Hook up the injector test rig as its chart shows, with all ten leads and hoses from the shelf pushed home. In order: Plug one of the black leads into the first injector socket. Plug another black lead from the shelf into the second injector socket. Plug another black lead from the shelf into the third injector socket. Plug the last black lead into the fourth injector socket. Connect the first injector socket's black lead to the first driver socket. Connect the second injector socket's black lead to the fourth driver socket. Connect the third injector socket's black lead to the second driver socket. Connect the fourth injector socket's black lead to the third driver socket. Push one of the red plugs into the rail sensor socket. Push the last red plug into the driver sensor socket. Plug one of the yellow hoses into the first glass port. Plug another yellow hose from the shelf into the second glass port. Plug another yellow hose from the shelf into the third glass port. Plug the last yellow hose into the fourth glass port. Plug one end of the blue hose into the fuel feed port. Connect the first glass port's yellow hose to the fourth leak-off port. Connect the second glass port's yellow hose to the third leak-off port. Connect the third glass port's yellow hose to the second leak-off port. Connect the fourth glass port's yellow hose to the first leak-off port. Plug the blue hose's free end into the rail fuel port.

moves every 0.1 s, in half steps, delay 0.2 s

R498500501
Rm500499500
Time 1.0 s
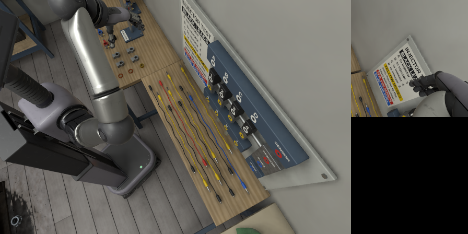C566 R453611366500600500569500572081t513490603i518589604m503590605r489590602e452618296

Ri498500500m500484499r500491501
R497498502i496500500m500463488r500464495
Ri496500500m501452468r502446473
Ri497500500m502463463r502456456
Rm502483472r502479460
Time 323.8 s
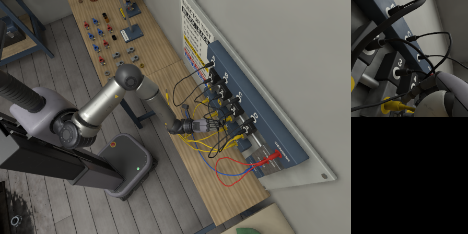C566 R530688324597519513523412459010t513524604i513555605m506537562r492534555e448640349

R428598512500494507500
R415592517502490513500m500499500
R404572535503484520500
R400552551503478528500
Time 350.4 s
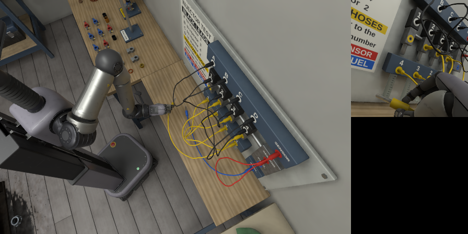C566 R477722360564566538576445467003t513528604i513551605m506537554r492535548e431636362

R526474488484532472500
R527476489482532473500
R529476488481532475500
R530480490479532476500
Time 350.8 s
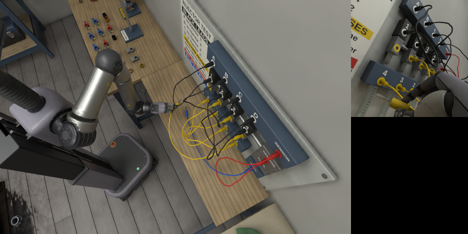C566 R482717357581556519558429461003t513528604i513551605m506537554r492535548e430638364

R534480492479532476500
R536484495477532477500
R542484499476532478500
R556486505477532480500
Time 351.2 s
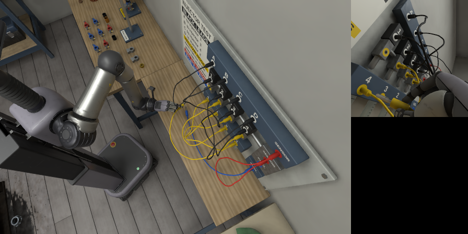C566 R488713354590544496539417460003t513528604i513551605m506537554r492535548e431642365

R569482515479530483500
R573458523486524488500
R564430524490516493500
R539402518495508496500t500506498i501494498r500501500
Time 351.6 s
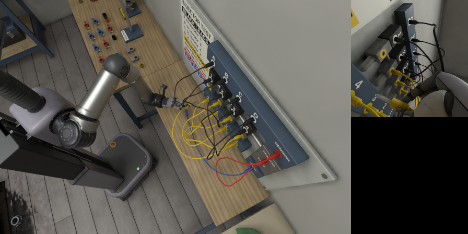C566 R497710354591531473521408467003t513528604i513551605m506537554r492535548e434649366

R515392506
R498406501
R494430499t500506499
R496462501t500507498i501493498
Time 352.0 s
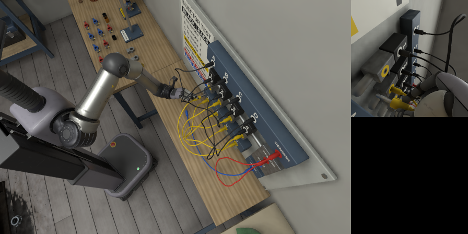C566 R506696357590527465516406469003t513528604i513550605m506537554r492535548e433641363

Rt501509497i502491497r500501499
Rt501511497i502490497m500500499
Rt501512496i502488496
Rt501513495i502487495
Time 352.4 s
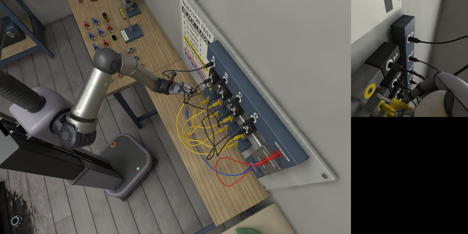C566 R506687357590527465516406470003t513528604i513550605m506537554r492536548e430634361

Rt501514495i502486495
hold
hold
R504496502502502499500
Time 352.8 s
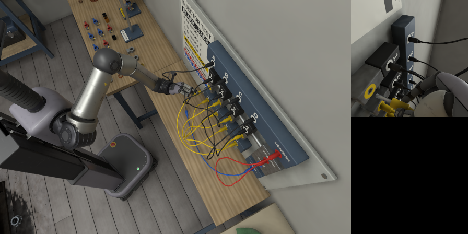C566 R506687357590526465516406470002t513529604i514550605m506537553r492536547e430634361

R511496504
R516496508500502497500
R516496508500502497500
R513496508
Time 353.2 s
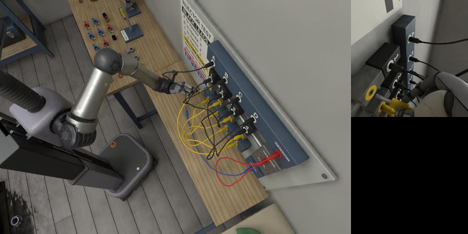C566 R507687358590526464515406469002t513529604i514550605m506537553r492536547e431634361

hold
R501498502t501509497i501490496
R500498500t500505499i500494498
Rm500500501
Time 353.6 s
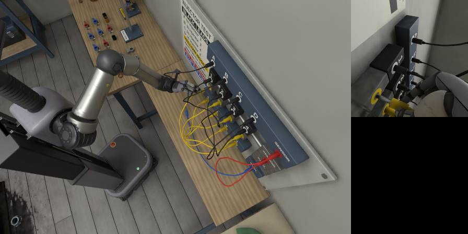C566 R510687359590525464514406469002t513529604i514550605m506537553r492536547e432636361

hold
Rt501507498
hold
hold
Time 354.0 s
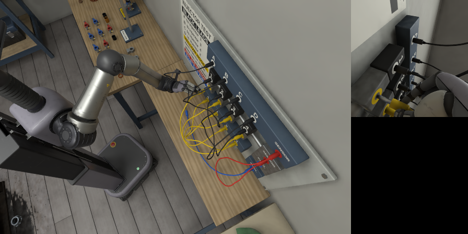C566 R510687359590525464514406469003t512528604i513550605m506537553r492536547e432636361

hold
R496498498
hold
hold
hold
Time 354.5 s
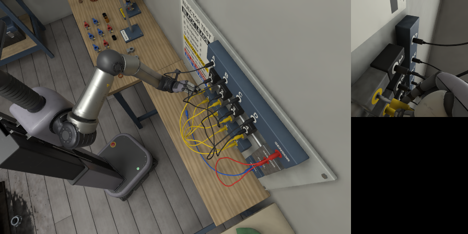C566 R510687359590525464514406469003t513528604i513550605m506537553r492536547e432636361

R501500504489500496500t501508498i501492498r500499501
R504502509480500490500t501512496i502489496
R506506511472500486500t501513496i502488496r499500500
R506504508469500483500m500500499
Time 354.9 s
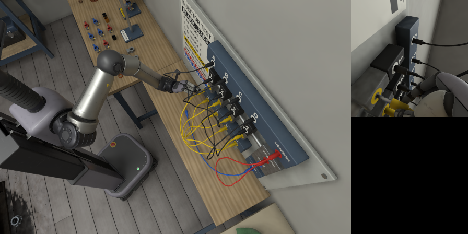C566 R510687359590523463513405471003t513528604i513550605m506537553r492536548e432637362

R504504505468500484500t501513496r500501499
R504502502468500484500
R505502504469498486500
R507502502473498488500t502514495i503486495
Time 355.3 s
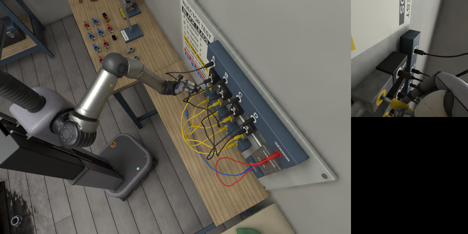C566 R511688360591508460504401489002t512529604i513550605m506537553r491536547e433644365

R508500504492500496500t502517493i503483493
R508498504516500508500t503520492i503480491
R509496506535500516500t504522491i504478490
R509494506541498521500t504524489i504475488
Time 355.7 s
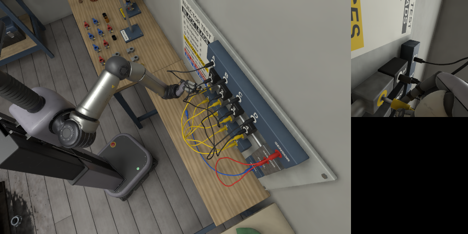C566 R512687360591498460498400501001t511530604i513550605m506537553r492537547e434650366

R512496506543498523500t505527487i504473485
R512496503543500523500i506473486
R512496503543500523500
R512498503541500521500
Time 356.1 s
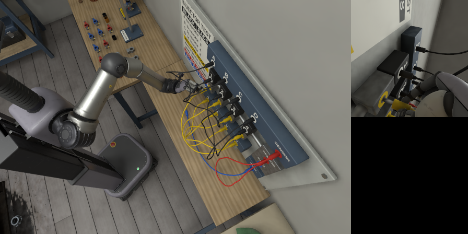C566 R512687360591517462509403478001t510530604i513550605m506537553r492537547e434643364

R514500505529498515500
hold
hold
hold
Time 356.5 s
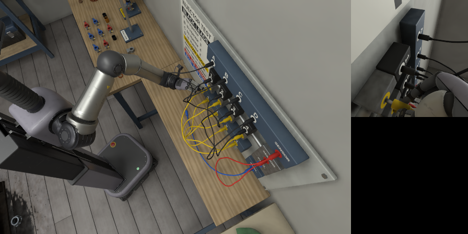C566 R513687361588534467519411458001t511530604i513549605m506537553r492537547e434635359

R503500500
R499500498t505523490i505477489m500500501r500499501
R497500500t503510496i502490496m500498503r500499504
R497500500t502498500i500502500m499499506r500498507
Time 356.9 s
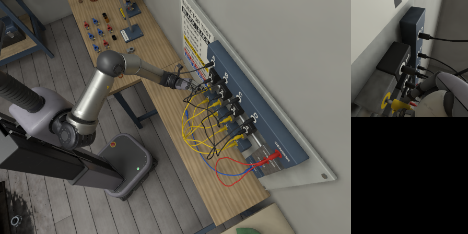C566 R513687361588535467519411458001t511530604i513549605m506537553r492537547e434634359

R495500496503492498500t501495501i499505501m499500508r500498507
R490498493505484494500t501494501i499505501
R487498490506478491500i499504500e486492505
R484498489506476488500t501498500i500501500m500500502
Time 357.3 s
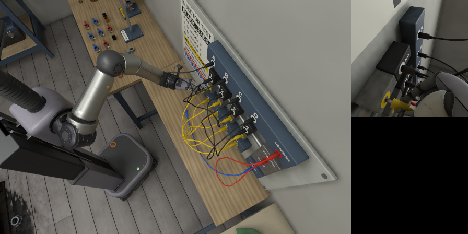C566 R513687361589534470520412457005t512526604i513553605m505536559r492534554e434633358

R484500489506476488500
R486500491506478488500t500501500
R487500490506478488500
R487498490506476488500
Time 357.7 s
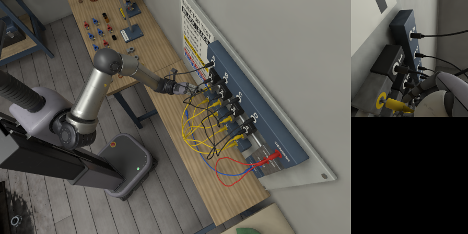C566 R511687359594529484520412457010t513523605i513555606m505536562r492534555e432632359

R487498490504476489500
R488500491504476489500
R491500492506476488500
R492500493506478488500
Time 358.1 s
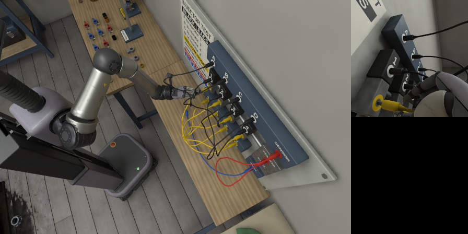C566 R509687358597523499520412457009t513524605i513555606m505536562r492534555e431632360

R495500496504484492500
hold
hold
hold
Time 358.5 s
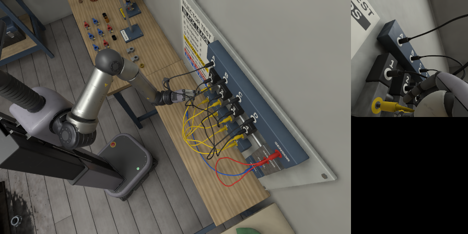C566 R509687357598517511520412457009t513524605i513555606m505536562r492534555e432634361

Rt500503500i500497500
R500500500t500506500i501494500
Ri501493500
R503500500t500505498i500494498
R509498506t502517494i503483493m500500498r500500499
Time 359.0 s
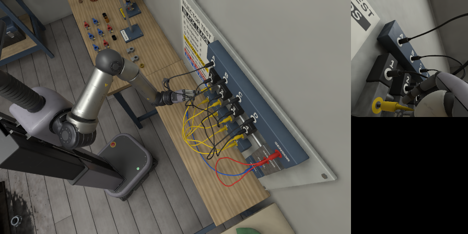C566 R509687358598517511520412457004t513528605i513552606m505536562r492534555e432635361

R517498512t500501500i500499500m500501500r500500501
R522498516t501506498i501494498r500501500
R530500520t502518492i502481491m500500499r500500498
R532502519t504524488i504476487m500500497
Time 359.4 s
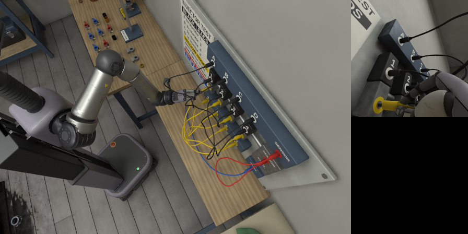C566 R510687358598517511520412457000t512531604i515547605m505537561r492534555e433635361

R536504521t503519492i503481491r500500498
R540506523t504517493i502484493m500500497r500500498
R543506523t505518493i503483493m500500497r500500498
R532506516t505515495i502487495r500500498
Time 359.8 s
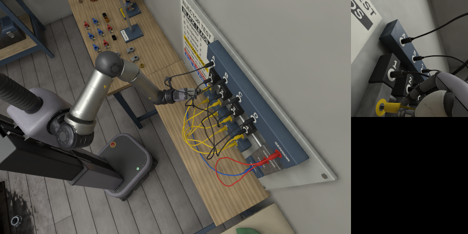C566 R511687359598516510519412457000t509531603i514545604m505537559r492534552e434636360

R508504501t505514495i501488495r500501498
R504502499t505512497i501491497
Rt504513496i500490496
Rt504514495i501489495m500500499
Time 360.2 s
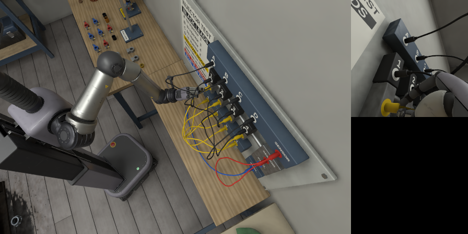C566 R513687360598516511519412457000t510530604i515544604m505537556r492535550e434637360

Rt504516494i502487494r500500499
Rt504515495i502489495m500500498r500501498
Rt504513496i502490496
R503502500t504509497i501495498m500500501r500500501
R500500500t503500499i499503500m500501503r500499504
Rt502495500i498509501m500500504
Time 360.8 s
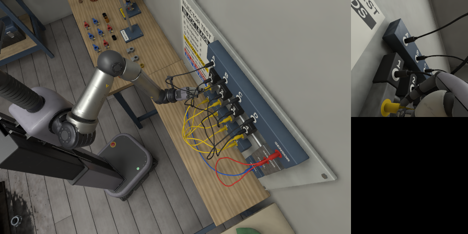C566 R513687360598516511520412457000t510530604i515544604m505537555r492536548e434636360

R498500501t502494501i498510501m500498504r500499505
R483506508t502494501i498510501m500498504r500499506
R465518517i499505500m500499503r500499506
R448548517t500499500i500501500r500499505
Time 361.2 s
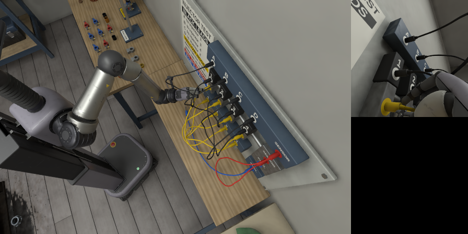C566 R513687360598517511520412457006t512526604i513553605m505536559r492534553e434636360

R436578511500498503500m500501501r500500501
R433596508504494512500m500501501r500500498
R433596508507488522500i500499500
R439580509509482531500
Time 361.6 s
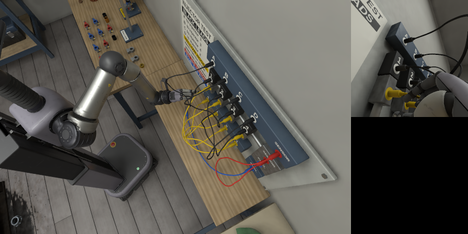C566 R504696362598518512521412457009t513524605i513555605m505536562r492534558e433640363

R446566508509478536500
R458552504511478537500
R468542501512478539500
R476536498512478539500
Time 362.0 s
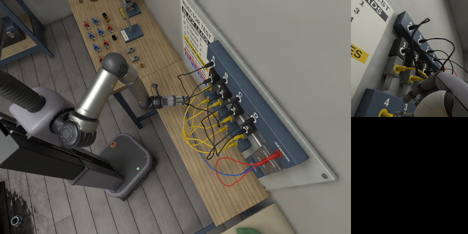C566 R494711364591534523541420456009t512524605i513555605m505537562r492534556e432645365

R479532496510478540500
R482530493509478538500
R485528494511478537500
R488528491512478539500
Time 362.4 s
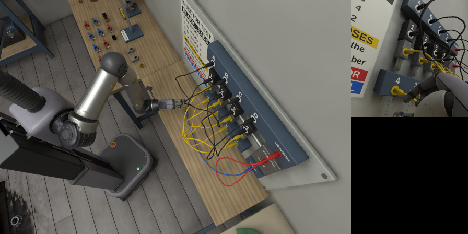C566 R489718364577552537564435458009t512524605i513555605m505537562r492534556e434641363

R490530490512478539500e519478473
R492530486510478540500
R494530485509478538500
R498530481509478538500
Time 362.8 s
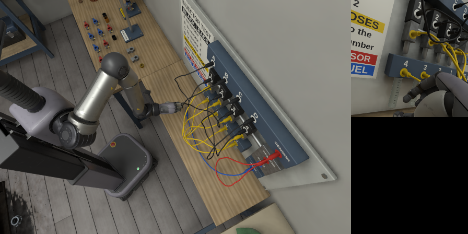C566 R487724364558564551582455464009t512524605i513555605m505537562r492534556e437636358

R501530479511478537500
R505532476512478539500
R508536474511478537500
R511546469511478537500
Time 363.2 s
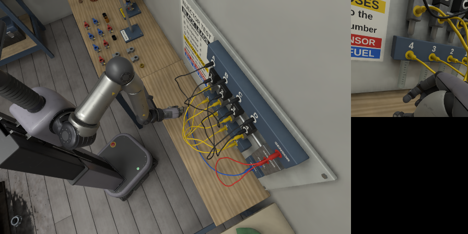C566 R486730361534571561594477474009t512524605i513555605m505537562r492534556e442634351

R515554464510480533500e555530443
R515552464505484524500
R513542470502490513500
R505524484
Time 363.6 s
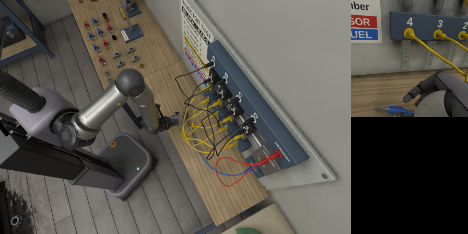C566 R488738355511572569599499485009t512524605i513555605m505537562r492534556e452636341

hold
hold
hold
hold
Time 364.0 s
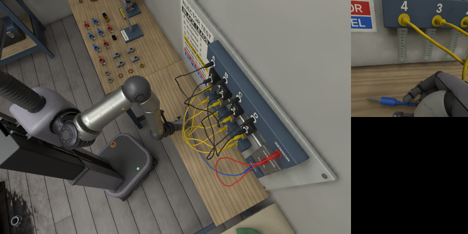C566 R489743352506572569599503488009t512524605i513555605m505537562r492534556e456641337

hold
hold
R500498503
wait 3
R502500503500496500500
R506502505500490500500
R516504511500482500500
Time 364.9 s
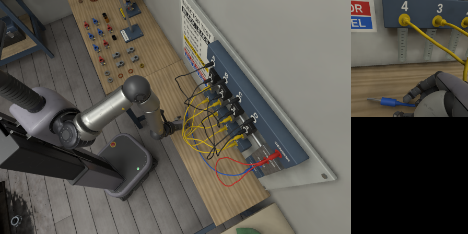C566 R489743353506572569599503488009t512524605i513555605m505537562r492534556e456641337

R523506517500472500500
R527510522500466500500
R525516523500466500500
R518528524500474500500
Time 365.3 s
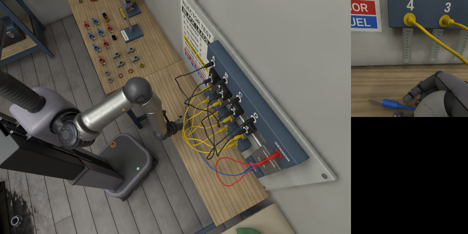C566 R492744354500572570600503497009t512524605i513555605m505537562r492534556e457642336

R511536524500484500500
R503536520
R498528514
R496516508
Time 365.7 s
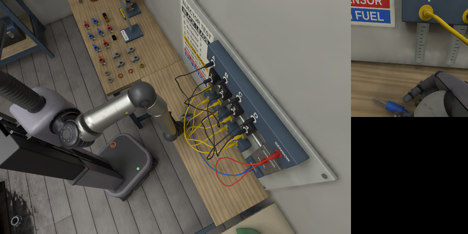C566 R495748358488572569599504514009t512524605i513555605m505537562r492534556e459647335

R494512505498500501500
hold
hold
Rt499504500i499498501
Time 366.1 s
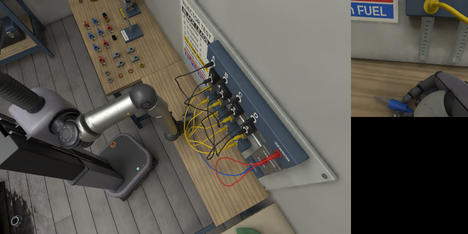C566 R495750360488571569599502515008t513524605i513554605m505537562r492534556e460650336

Rt499505500i499497501
hold
Rt499505500i500494500
Rt500503499i500496499
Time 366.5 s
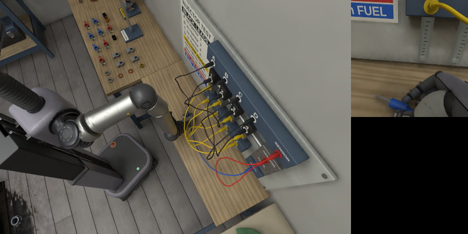C566 R496750360488571569599502515005t513527605i513552606m505537562r492534556e460650336

Rt500509497i501491497m500500499r500500499
Rt501514495i502485494m500500497r500500497
Rt501516494i502484493
R492510503i502484494m500500497
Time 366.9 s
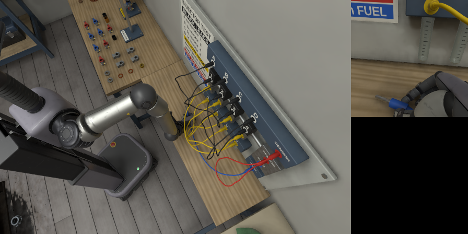C566 R496750360488571569599502515003t513528605i514551606m505537562r492534555e460650336

R491500502m500500497r500500498
R484488499r500500498
R463476488494502499500
R442466474495504494500t501514495i503483494m500500497r500500498e484462512
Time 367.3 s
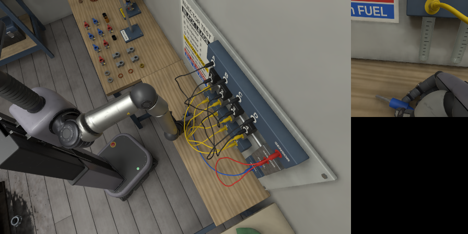C566 R495750360487571569599503515001t513530604i513551605m505537558r492534552e460650336

R422464446493508488500t500510497i502488496r500500498e484464512
R415466424491510484500t500506498i501492497r500500498
R423470402492514483500t501508498i502490497m500500498r500501498
R441472386495518484500t501510497i502489496
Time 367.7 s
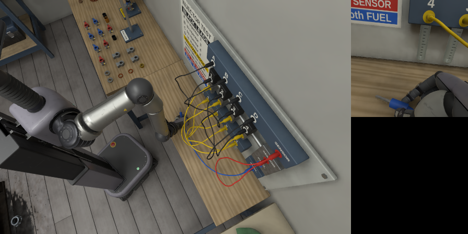C566 R486745354492574566599499512002t513529604i513550606m505537555r492534550e458644337

R464472377498524481500t501512496i502488496m500501498
R482470373499528478500t502514495i502487495r500501499
R498470376497530477500t502515494i502485494e526524445
R512468378496534475500t502516495r500501499e522524443
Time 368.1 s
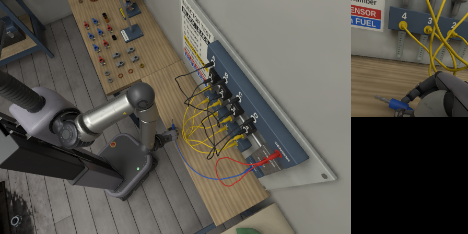C566 R477740334508576564599489500003t513528604i513550605m505538553r492535548e459644333

R524468383495536474500i503484494r500501499
R534468389494536472500
R543468397492536473500t502514495i503486495
R549466402491538474500t501509497i500490497
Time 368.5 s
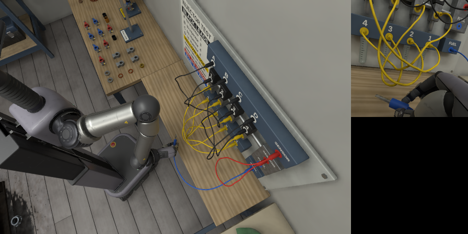C566 R480735313532575558595474481002t513529604i514550605m505538553r492536547e464647323

R555464410490540477500t501506498i499493498
R560464417490540477500i500492497m500500501r500500501
R566464422489540478500
R570462427487540480500t501509497i501491497
